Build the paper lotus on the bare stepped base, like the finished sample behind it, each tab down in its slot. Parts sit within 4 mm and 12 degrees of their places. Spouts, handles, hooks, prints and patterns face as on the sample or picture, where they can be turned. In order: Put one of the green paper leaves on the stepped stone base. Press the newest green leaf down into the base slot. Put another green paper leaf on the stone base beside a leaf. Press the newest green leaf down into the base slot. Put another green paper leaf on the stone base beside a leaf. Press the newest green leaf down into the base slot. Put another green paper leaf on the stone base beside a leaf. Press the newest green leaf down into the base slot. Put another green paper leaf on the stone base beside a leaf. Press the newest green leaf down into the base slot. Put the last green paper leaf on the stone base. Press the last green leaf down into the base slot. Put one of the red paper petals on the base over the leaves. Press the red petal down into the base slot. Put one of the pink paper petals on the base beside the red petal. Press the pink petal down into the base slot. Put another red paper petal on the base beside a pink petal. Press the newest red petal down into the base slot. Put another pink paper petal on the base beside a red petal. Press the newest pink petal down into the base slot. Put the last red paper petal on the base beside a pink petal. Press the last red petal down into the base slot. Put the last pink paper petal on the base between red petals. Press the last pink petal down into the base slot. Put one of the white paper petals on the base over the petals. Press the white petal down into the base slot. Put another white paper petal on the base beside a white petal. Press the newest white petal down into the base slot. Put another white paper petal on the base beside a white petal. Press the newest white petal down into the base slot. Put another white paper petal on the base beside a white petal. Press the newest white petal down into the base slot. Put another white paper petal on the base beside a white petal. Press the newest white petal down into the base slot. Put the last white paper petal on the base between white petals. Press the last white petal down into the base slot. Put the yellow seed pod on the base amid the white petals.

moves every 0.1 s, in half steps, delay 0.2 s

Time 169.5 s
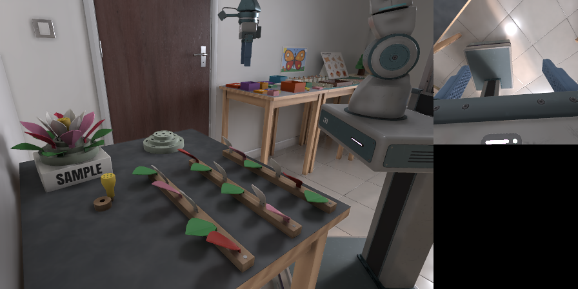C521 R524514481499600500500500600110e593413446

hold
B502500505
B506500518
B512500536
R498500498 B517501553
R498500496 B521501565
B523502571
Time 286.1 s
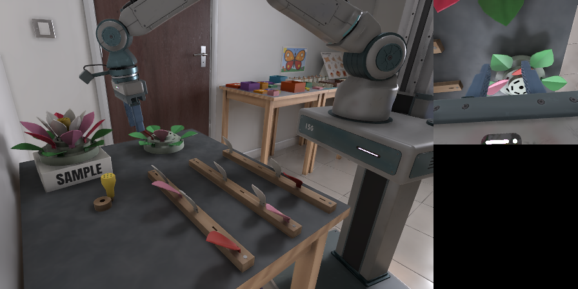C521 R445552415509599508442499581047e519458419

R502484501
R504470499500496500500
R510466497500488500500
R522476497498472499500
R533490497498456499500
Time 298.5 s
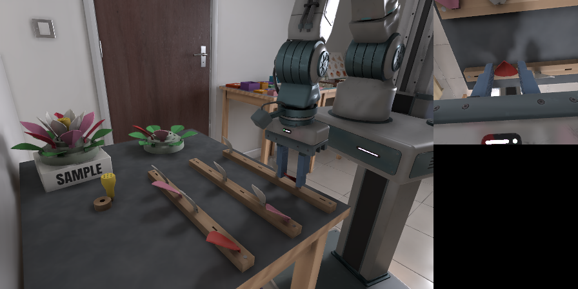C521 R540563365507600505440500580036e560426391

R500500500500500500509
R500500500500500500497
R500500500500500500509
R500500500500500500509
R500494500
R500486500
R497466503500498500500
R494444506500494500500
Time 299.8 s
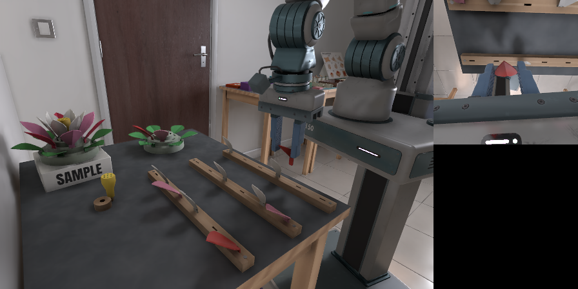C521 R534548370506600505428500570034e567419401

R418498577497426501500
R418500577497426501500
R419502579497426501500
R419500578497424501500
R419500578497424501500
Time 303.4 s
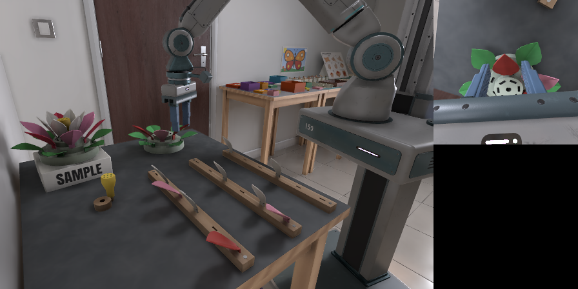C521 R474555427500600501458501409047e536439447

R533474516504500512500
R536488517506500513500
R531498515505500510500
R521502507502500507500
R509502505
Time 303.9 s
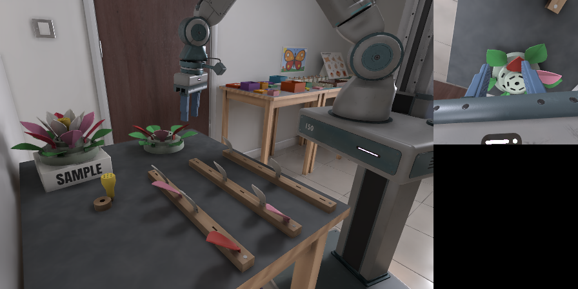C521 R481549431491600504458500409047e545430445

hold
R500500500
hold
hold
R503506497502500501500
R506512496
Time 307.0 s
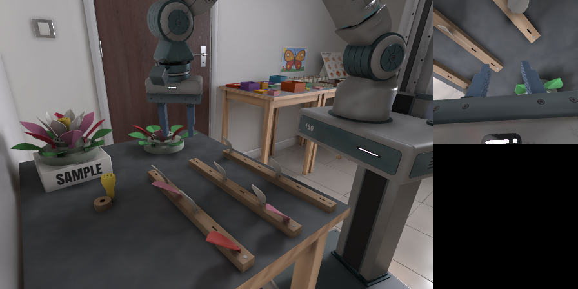C521 R478547384502599512401500513047e539434410

R491502406499572502500
R493508413499564502500
R495514424499556502500
R496526446500542500500
R496536464500528500500
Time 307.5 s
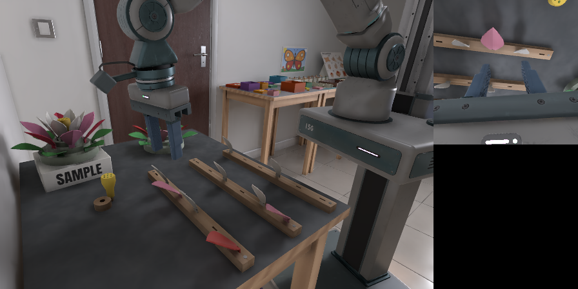C521 R477548360507599508427500568047e537443394

R497536484
R499528496497504501500
R500516500
R500508500
hold
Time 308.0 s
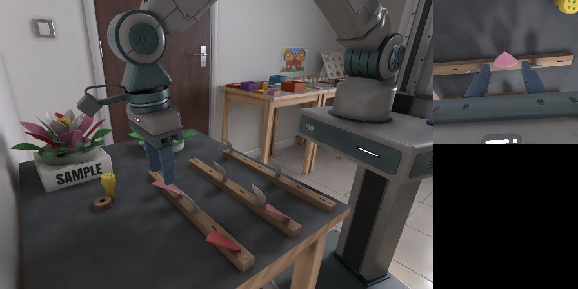C521 R476555353509599506440500580047e534450388

hold
hold
R501506503
R501514503
R501520503
R502524501
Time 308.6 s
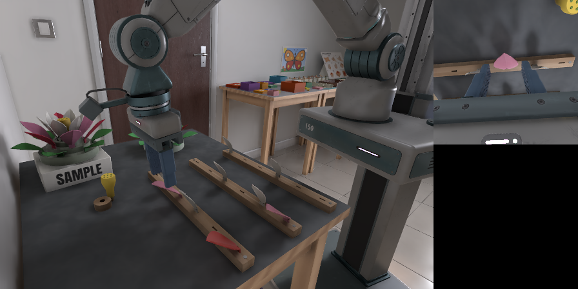C521 R476557353509599506440500580047e534450388

R502524501
R502520501
R500512500
R500506500
hold
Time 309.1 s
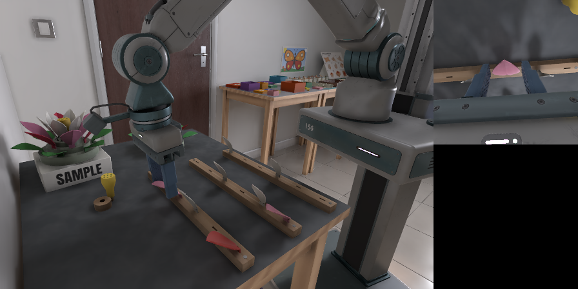C521 R476562353509599506440500580047e532453387

hold
R500500500500500500497
R500500500500500500496
hold
R500500500500500500497
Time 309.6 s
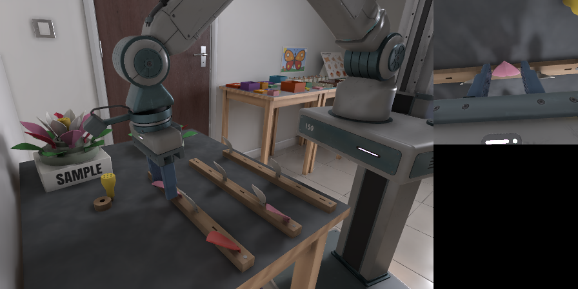C521 R476563353509599506440500580043e532454387

hold
hold
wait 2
R499500502500500500497
R499500502500500500496
R500500500500500500509
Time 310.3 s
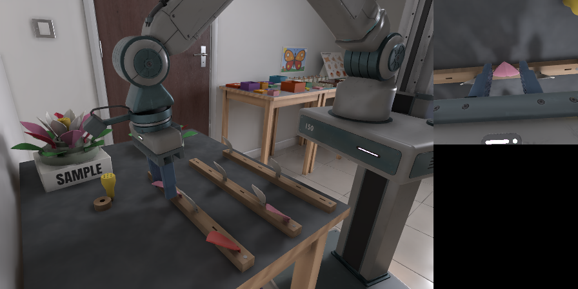C521 R476563353509599506440500580040e532454387

R500500500500500500497
hold
hold
R500500500500500500496
R500500500500500500509
R500500500500500500497
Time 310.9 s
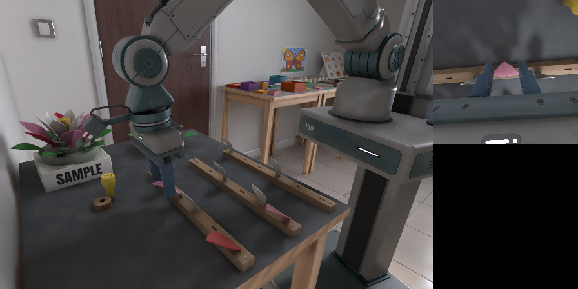C521 R476563353509599506440500580037e532454387

R500500500500500500496
R500500500500500500511
hold
hold
hold
R502500501500500500497
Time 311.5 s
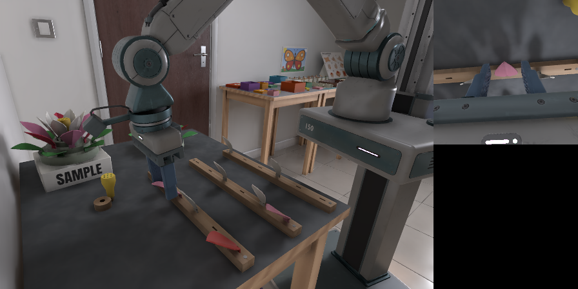C521 R476563353509599506440500580047e532454387

hold
hold
R499500502500500500497
hold
R500500500500500500497
hold
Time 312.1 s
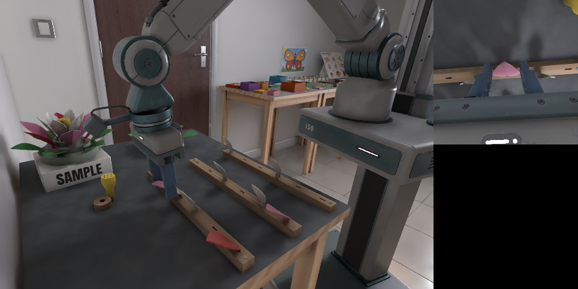C521 R476563353509599506440500580042e532454387

hold
hold
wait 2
R500500500500500500497
R500500500500500500496
R500500500500500500509
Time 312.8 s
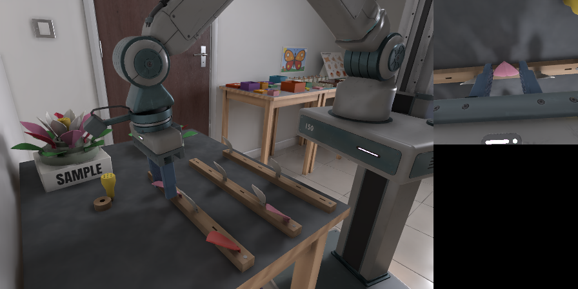C521 R476563353509599506440500580039e532454387

R500500500500500500497
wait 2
R500500500500500500496
R500500500500500500509
R500500500500500500497
hold
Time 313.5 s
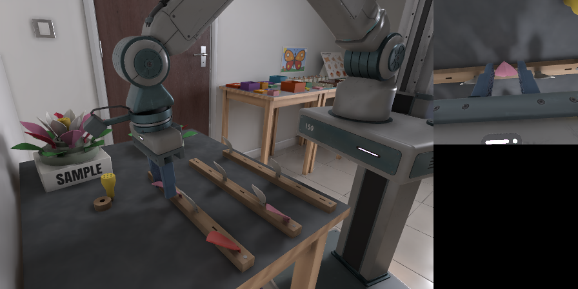C521 R476563353509599506440500580035e532454387

hold
R499500502500500500496
R499500502500500500509
R500500500500500500497
R500500500500500500514
hold
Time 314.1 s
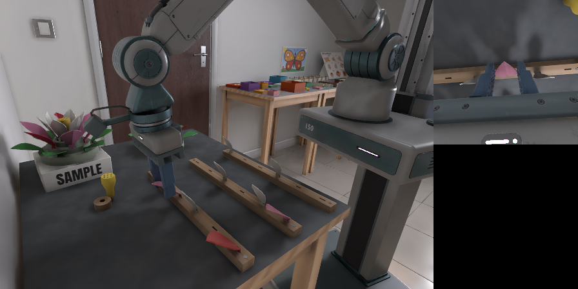C521 R476563353509599506440500580033e532454387

hold
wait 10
R500498500500500500497
hold
R500500500500500500496
hold
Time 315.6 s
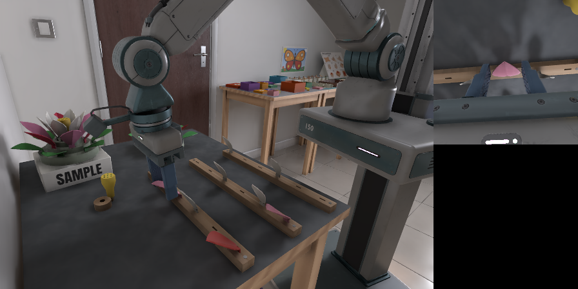C521 R476563353509599506440500580046e532454387

hold
R500500500500500500497
hold
R500500500500500500496
R500500500500500500509
R500500500500500500497
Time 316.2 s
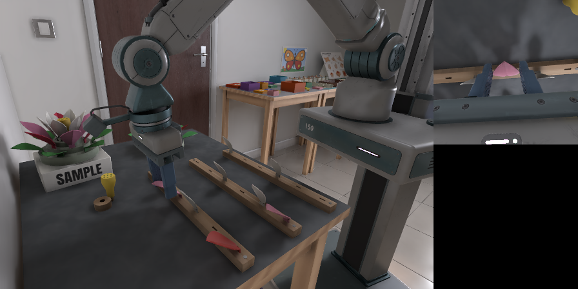C521 R476563353509599506440500580040e532454387

hold
hold
hold
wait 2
R500494500
R500484500500502500500
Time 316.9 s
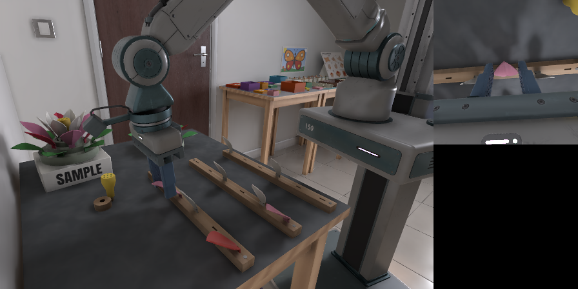C521 R476563353509599506440500580037e532454387

R501458504500504500500
R499434508499508502500
R499418521499522502500
R498418535499536502500
R498436552500552500500
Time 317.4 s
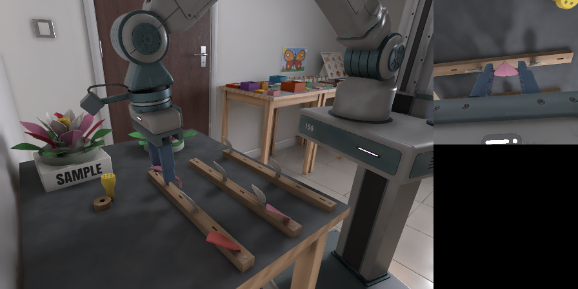C521 R476553354508600506444500583037e534449388

R498460565499564502500
R499482570499572502500
R498494571499574502500
R497500573501574503500
R497502575501574503500
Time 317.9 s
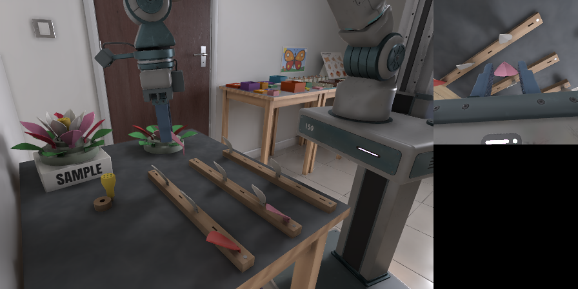C521 R476541369508600500494500600037e540438395

R497500573501574503500
R497500575501574503500
R497500575501574503500
R497498575501574503500
R497498573504574501500
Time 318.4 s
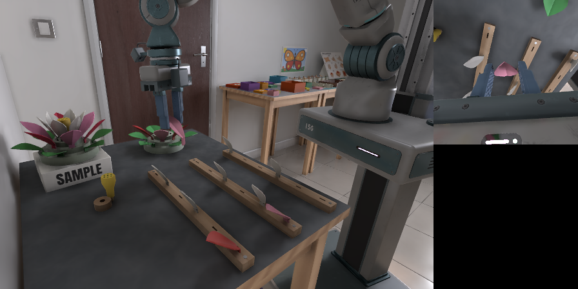C521 R475541389505600496557500582037e543434401

R495500573504574501500
R495500573504574501500
R497500575504574501500
R499500576502574501500
R499500574502572501500
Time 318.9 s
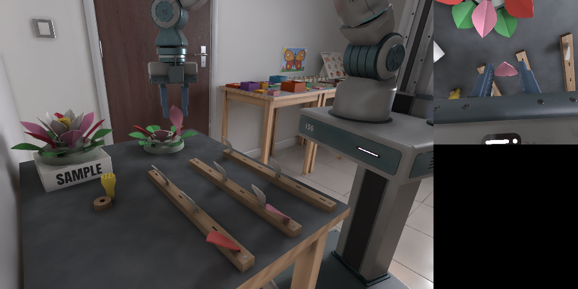C521 R474541408501600496596500528037e544432404

R497500575504572501500
R497500575504574499500
R497502575504574499500
R499504574502574501500
R499516570502568501500
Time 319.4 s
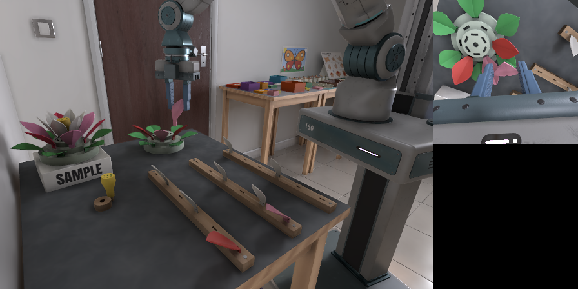C521 R473541427499600498593500462037e542433405

R499530561503560499500
R498542546503544499500
R500548530500530500500
R501542515500516500500
R501532504
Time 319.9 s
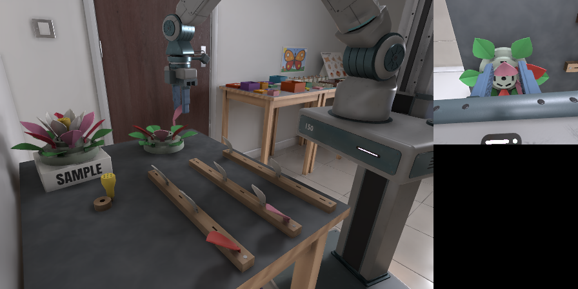C521 R472548443500600500561500421037e535439407

R500518500
R500508500
hold
hold
R501500498
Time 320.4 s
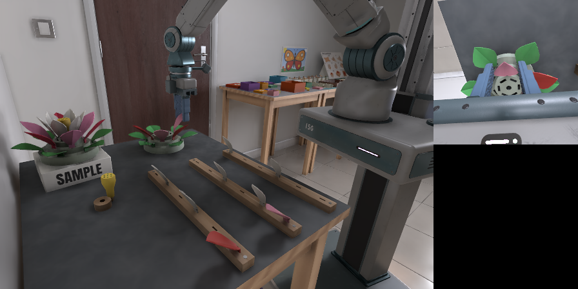C521 R472554444500600500558500418037e532443408

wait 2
R500502500499500502500
R499504497497500503500
R499504497497500503500
R500504500
R500506500
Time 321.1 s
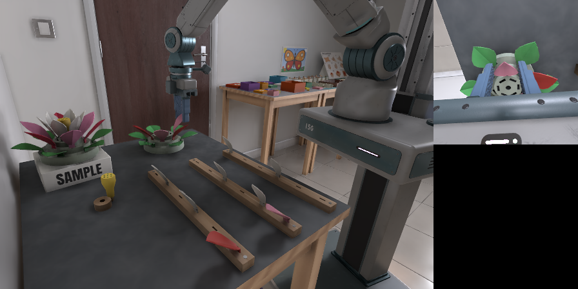C521 R472555444498600499558500418037e532443408

R500508500
R500508500
R502506501
R502506501
R500504500500500500510
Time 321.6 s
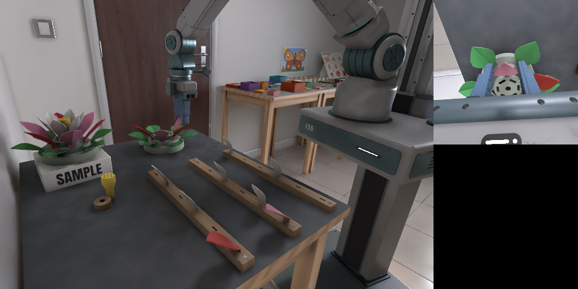C521 R472556444498600498558500418037e531443409

hold
hold
hold
R500498500
R500488500
R499474502
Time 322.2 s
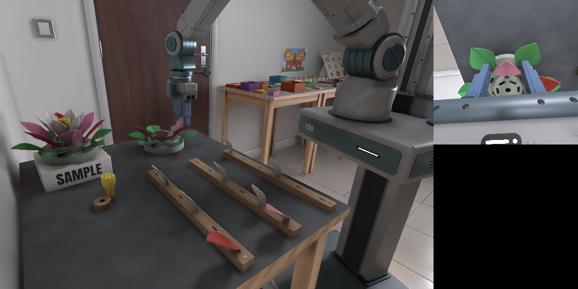C521 R472557444498600498558500418047e531443409

R500466511499500504500
R503466522496500505500
R504476537495500509500
R504488544493500508500
R502498535493500508500
